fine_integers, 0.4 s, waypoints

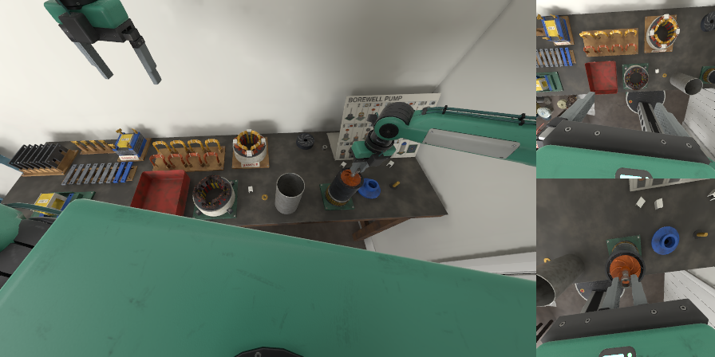R 512 -233 233, -1 -1 -100, 27 -96 1, 20. L 460 385 525, 0 0 -100, 0 -100 0, 110. Base. Camera 121 13 752, 49 9 -86, 18 -98 0
51202,-23342,23291,31039,4325,-166,1997,45993,38524,52545,31392,13,-18,11000,0,0,0

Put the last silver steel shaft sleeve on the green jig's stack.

51236,-23323,22233,31123,4220,-58,1091,45960,38483,52565,31397,14,-4,11000,-25,70,-4
